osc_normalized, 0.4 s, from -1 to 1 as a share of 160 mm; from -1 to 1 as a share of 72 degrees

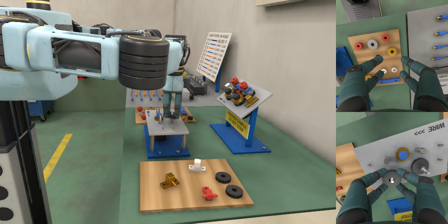R 446 -41 124, 0 0 -100, 27 96 0, 18, tips 19 -17 129, 19 17 129, -19 17 130, -19 -17 130. L 406 313 137, 0 0 -100, 16 99 0, 36, tips 19 26 131, 19 -26 131, -19 -26 131, -19 26 131. Base. Camera 308 -759 392, 16 93 -34, 99 -16 3

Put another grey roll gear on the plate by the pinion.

[0.000, -0.002, -0.052, 0.000, 0.000, 0.000, 0.94, 0.000, 0.000, 0.000, 0.000, 0.000, 0.000, 0.000, 0.000, 0.000, 0.000, 0.000, 0.000, 0.000, 0.000, 0.000, 0.000, 0.000, 0.000, 0.36, 0.000, 0.000, 0.000, 0.000, 0.000, 0.000, 0.000, 0.000, 0.000, 0.000, 0.000, 0.000, 0.000, 0.000, 0.000]
